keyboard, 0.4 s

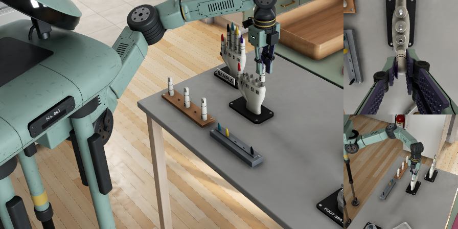R 223 842 1380, 0 100 0, 82 0 57, 15. Base. Camera 1034, -4 59 81, 100 7 0

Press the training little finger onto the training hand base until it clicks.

> a1 f3 x7
